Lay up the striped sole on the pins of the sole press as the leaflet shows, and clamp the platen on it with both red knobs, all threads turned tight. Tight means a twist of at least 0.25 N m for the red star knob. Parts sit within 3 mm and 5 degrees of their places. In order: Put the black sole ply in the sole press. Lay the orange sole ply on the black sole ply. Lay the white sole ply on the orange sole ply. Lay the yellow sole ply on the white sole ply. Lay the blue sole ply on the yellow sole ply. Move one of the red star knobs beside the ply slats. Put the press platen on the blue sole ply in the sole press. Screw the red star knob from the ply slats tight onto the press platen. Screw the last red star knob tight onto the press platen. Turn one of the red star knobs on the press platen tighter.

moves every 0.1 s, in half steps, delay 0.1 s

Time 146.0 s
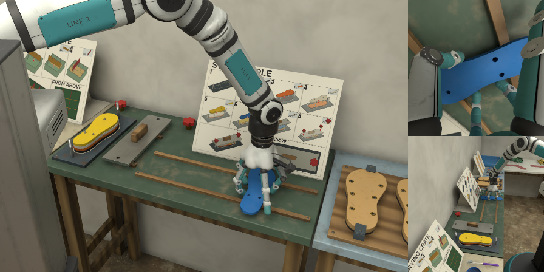C532 R535689492500600500402500519070t500458647i608465634m525535647r475535646l391465632e475548464

Ri501499499
Ri501499499l502501502
R499494498
R497474499
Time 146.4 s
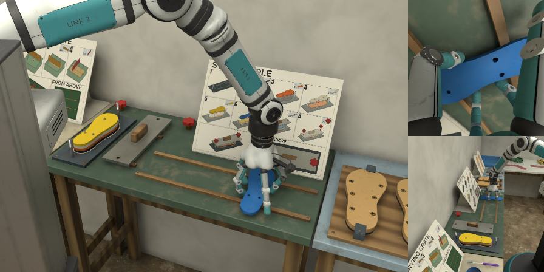C532 R535689492500600500402500519069t500458646i608465634m525535647r476534647l394466635e475548464

R496450499
R485430505
R467426513
R439444527
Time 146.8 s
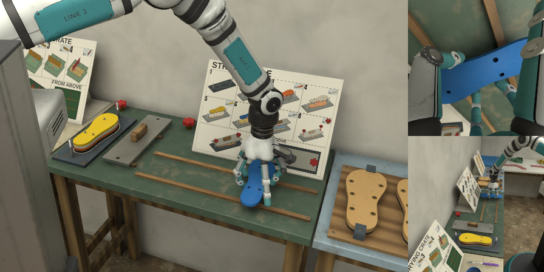C532 R532676494500600500402500519069t500458646i608465634m525535647r476534647l394466635e471536464

R415468537
R402486541
R398494543500502500500
R398498543
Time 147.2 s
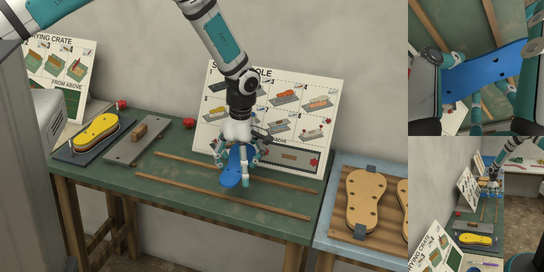C532 R515672501500600500402500519068t500458646i608465634m525535647r476534647l394466635e462526470

R399498545
R399498545
R398498543
R399498545
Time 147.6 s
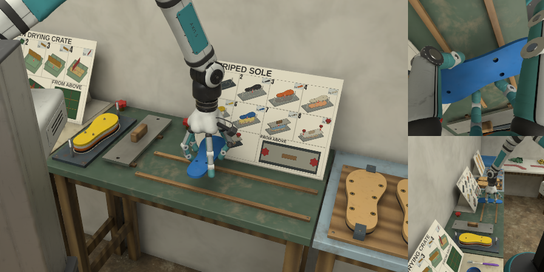C532 R493672511501600500402501520068t500458646i608465634m525535647r476534647l394466635e452521478

R399498545
R401498546501502502500
R402500548
R403502550m498498499r501498499l501500501
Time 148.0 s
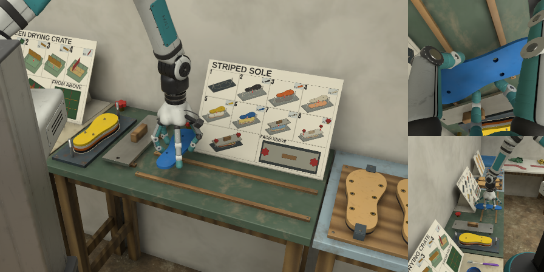C532 R472672521500600500402500520068t500458646i608465634m525535647r476534647l394466635e441518486

R403500552
R404502553
R407502555
R407504557
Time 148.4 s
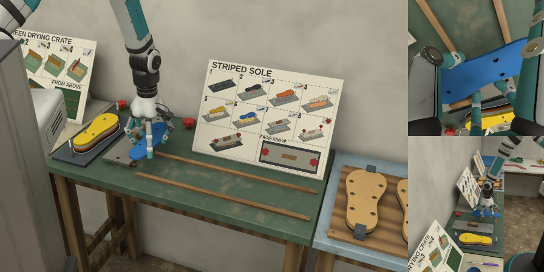C532 R451673533500600500402500521067t500458646i608465634m524534646r476534646l395466636e429519493

R408504559
R408504559
R409502556
R410504558503502501500
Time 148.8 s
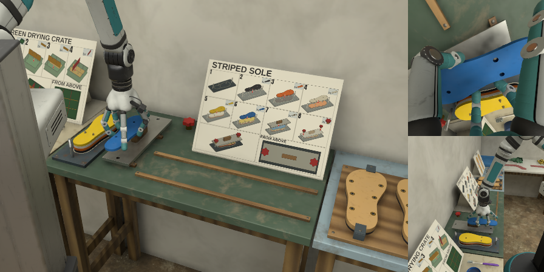C532 R429674547500600500402500521067t500458646i608465634m524534646r476534646l395466636e416522500

R411504555
R418502551
R431502545500500500500
R450502532t500502500m500498500r499498500
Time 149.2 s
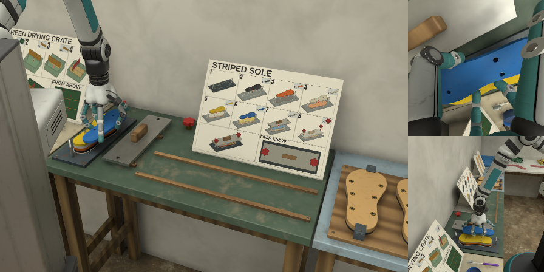C532 R413675557500600500402500521067t500458646i608465634m524534646r476534646l395466636e405526505

R467500520
R485498507
R496498501
R502498499
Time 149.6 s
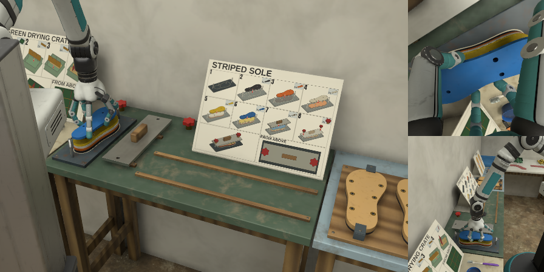C532 R406675561500600500402500522067t500458647i608465634m524534646r475533646l395466636e402527506

R502498499501500502500
hold
hold
hold
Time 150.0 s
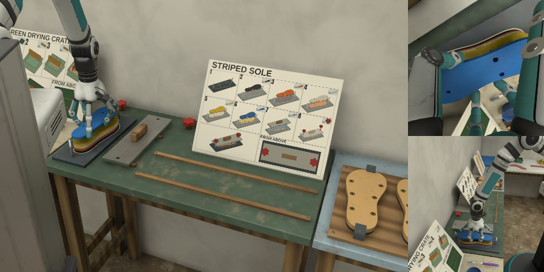C532 R406675562500600500402500522067t500458647i608465634m524534646r475533646l395466636e403527506

hold
R503498497
hold
R503498497
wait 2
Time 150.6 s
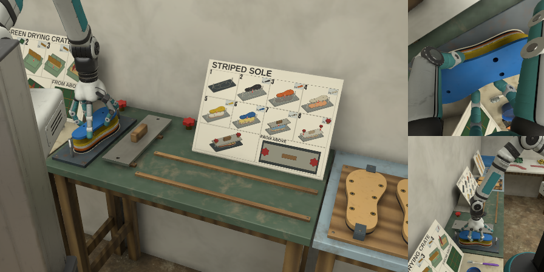C532 R407675561500600500402500521067t500458647i608465634m524534646r475533646l395466636e403527506

hold
R502506499500502500500
R503514501
R503516501500502500500
R502512499
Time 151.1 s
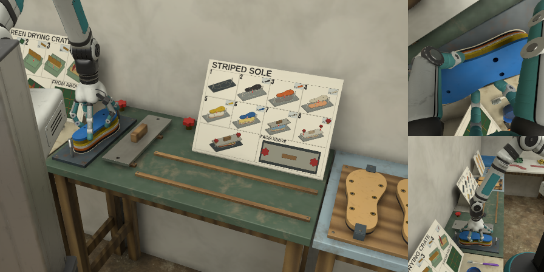C532 R407678562500600500403500523067t500458647i608465634m524534646r475533646l395466636e403529507

hold
Rm501499500r501499500
hold
hold
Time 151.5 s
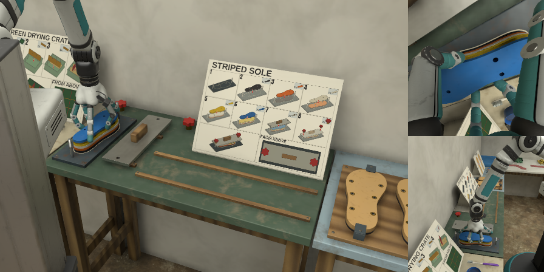C532 R407679562500600500403500523067t500458647i608465634m524534646r476533646l395466636e403530507

Rt500501500r500499500
Rt500499500m499500500r499500500
Rm500501500
Rt500499500r499501500
Rt500499500m501501500r499501500
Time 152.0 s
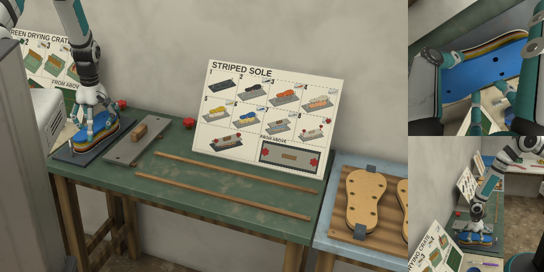C532 R407679562500600500403500523068t500457647i608465634m524534646r475533646l395466636e403530507

Rt500499500m501502500r499502500
Rt500495500m503504500r497504500
Rt500496500i503499498m503504500l496499497
Ri504499497r498503500l494498495
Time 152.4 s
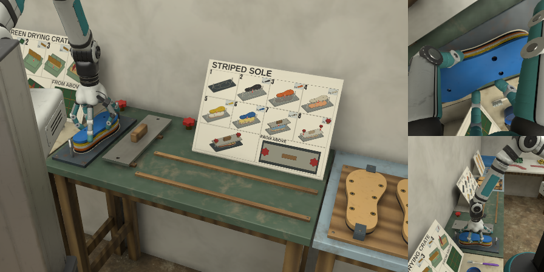C532 R407679562500600500403500523075t500454647i608465634m526537646r474536646l395466636e403530507

Ri504499496m502501500l494498495
Rl496499496
Ri502499498l497499497
Ri504499496l497499497
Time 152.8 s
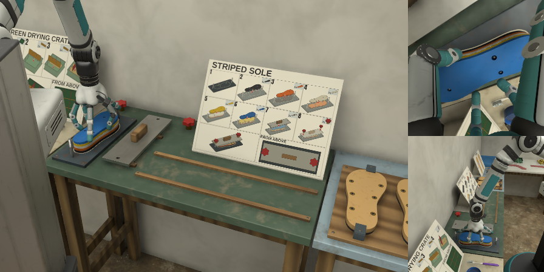C532 R407679562500600500403500523079t500452647i610464632m528539646r472538646l390464632e403530507

Ri504499496
hold
Rt500498500i501500499m501502501r498502501l498499498
Rt500487503i495501504m507510503r492510503l505502504
Rt500476503i486504510m516522503r484522503l515505511
Rt500466500i479506512m521528500r481527500l522507514
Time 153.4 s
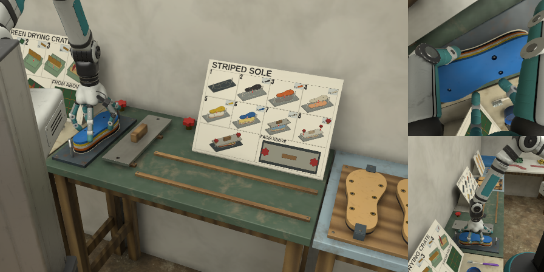C532 R407679562500600500403500523104t500440650i603466637m535548649r465548650l396466637e403530507

Rt500472497i483506509m518524497r482525497l517505509
Rl512504505
Rt500491498i496502501r495507498l508503503
Rl508502502
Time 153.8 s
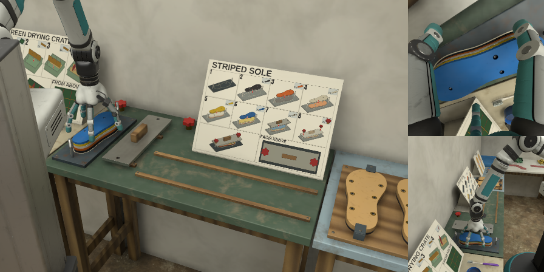C532 R407678562500600501403500523158t500411647i586472646m552572647r447572647l410471645e403530507

Rt500498500l508502503
Rm500501500l508502503
R501490497500500500500t500506500i497501500m498497500r502498500l507502502
R502470499502500499500t500509500i493502500m495494500r504495500l509503501
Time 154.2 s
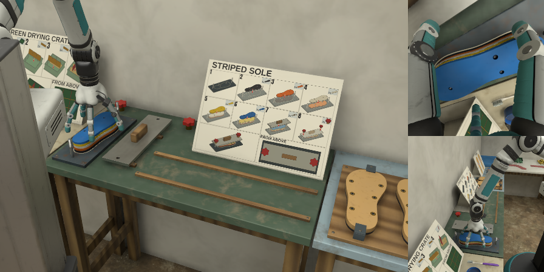C532 R407678562500600501403500523158t500411647i584473647m552572647r448572647l415472646e403529507

R503454508506498500500t500511500i491503500m494492500r505492500l510503501
R506446517510496499500t500510500i490503500m494492500r506492500l509503500
R508452525514490497500t500508500i490503500m494492500r506492500l509503500
R510462528518482498500t500506500i490503500m494491500r506492500l510504500
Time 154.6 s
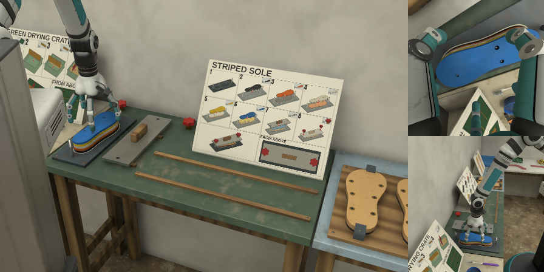C532 R408668566501600508402500519136t500424647i572477647m545561647r455562647l427476647e403522502

R509472527520478496500t500505500i490503500m493491500r506492500l510504500
R508476525519476494500t500505500i489503500m493491500r506492500l510504500
R506480523517474494500t500506500i489503500m493491500r506492500l510503500
R508482523515474493500t500507500i489503500m493491500r506492500l511503500
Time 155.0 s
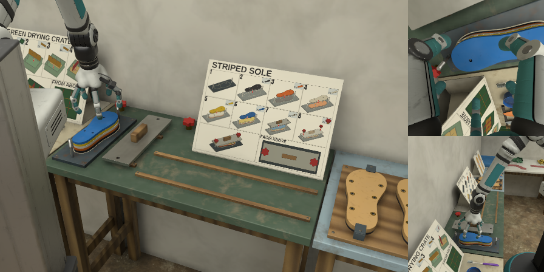C532 R409663572502598522400502501115t500431647i560480647m537551647r462552647l439481647e403518500

R508482525512472492500t500508500i489504500m493491500r506492500l511503500
R508484525509472490500t500508500i489504500m493490500r506491500l511503500
R508488525506472492500t500509500i489504500m493490500r507491500l511504500
R507488527503470491500t500509500i489504500m493490500r507490500l511504500
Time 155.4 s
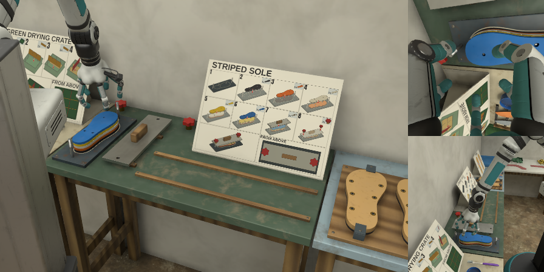C532 R411660578503596529402509481091t500441647i547485647m528539647r469542647l452484647e404517500

R508490529501470491500t500509500i489504500m493490500r507490500l511504500
R508492529499470492500t500509500i494502500m497495500r507490500l511503500
R511494532499472490500t500510500i494502500m497495500r504495500l506502500
R511496539499472490500t500511500r503495500l504501500
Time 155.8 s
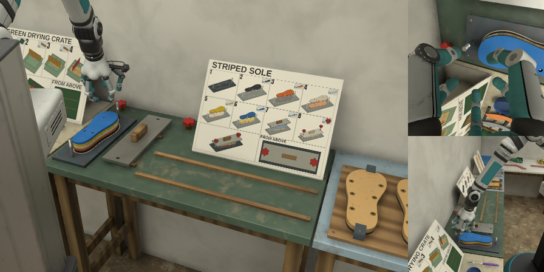C532 R413658586504596529411516457065t500454647i537488647m522530647r477531647l464488647e404520501

R511502545499474492500t500511500
R512510549500480494500t500503499i495502498m497496498r504495498l505502498
R515518550501488496500t500502500i499500500m500500499r501499500l501500500
R514526548503494495500t500502500i499500500m499500500r501500500l501500500
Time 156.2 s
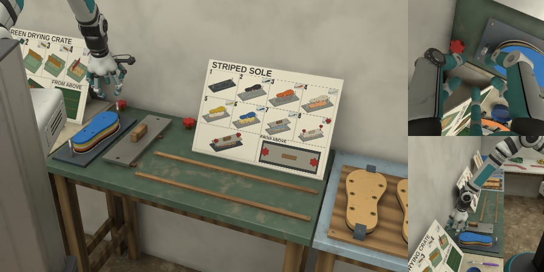C532 R415662597504596529418520446056t500461647i533489646m520528646r480528647l467489646e405528506

R511532545504500494500t500503500i501499501m501502501r499501500l498499501
R510538541504502494500l499500500
R509540539506502492500
R510542537507502489500
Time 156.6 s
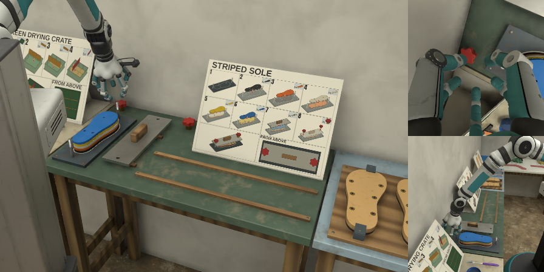C532 R417669605508595531419525447056t500464647i534489647m521529647r479528646l466489647e405540511

R508536531508502491500
R506528525506500492500
R505516515504500494500
R502506506
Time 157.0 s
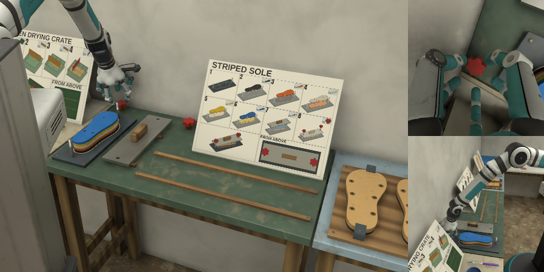C532 R419676611514593534420531448056t500464647i534489647m521529647r479529646l466489647e404549514

hold
hold
hold
R497512499
R493524498
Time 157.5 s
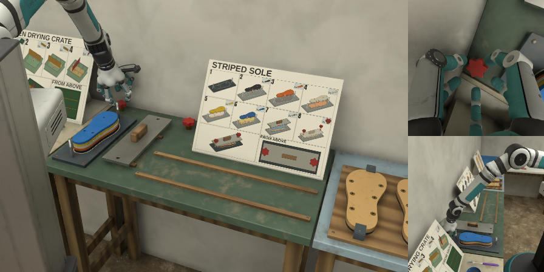C532 R419676612514593535420532448056t500464647i534489647m521529647r479529646l466489647e404550514

R492528501
R495520504
R501520502
R504516505
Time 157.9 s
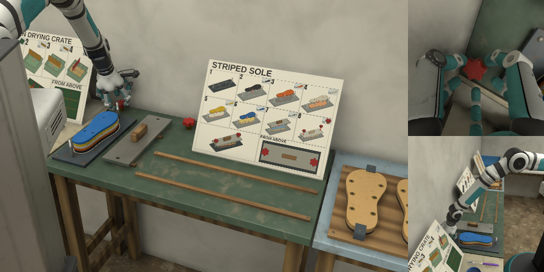C532 R417682612514593535420532448056t500464647i534489647m521529647r479529646l466489647e403555515

R504516505
R504514505
hold
R502500499
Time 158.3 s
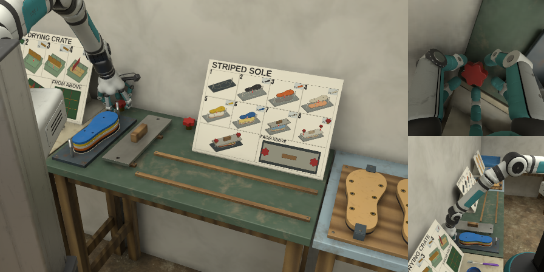C532 R418686613514593535420531448055t500464647i534489647m521529647r479529646l466489647e403559516

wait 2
Rt500502500i498501500m499499500r501499500l502501500
Rt500505500i495502500m497496500r503496500l505502500
Rt500505500i494502500
Rt500505500i494502500m497496500r503496500l505501500
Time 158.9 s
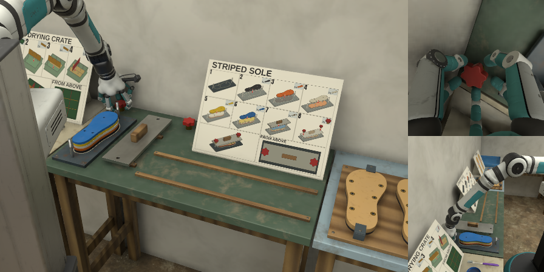C532 R418686614514593535420532448051t500466647i531490647m519527647r480527646l469490647e403559516

Rt500499500i494502500m497496500r503496500l505501500
Ri494502500m497496500r503496500l500499500
Ri499501499m497496500r503496500
Rm497496500r501498500
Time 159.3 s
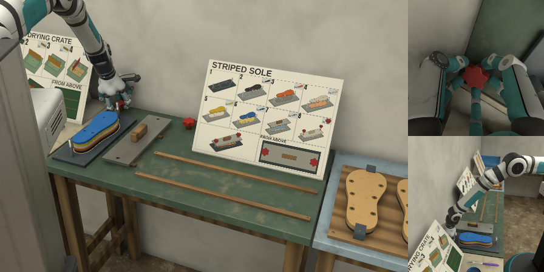C532 R418686614514593535420532448044t500467647i526491648m516523647r483523647l470491647e403559516

Rt500502499i495502498m499498499r502498499l504501499
Rt500506498i490503497m496495497r504495497l509503497
Rt500509497i486504495m494491495r507491495l513505495
Rt500509497i486505494m493490494r508490494l514505494
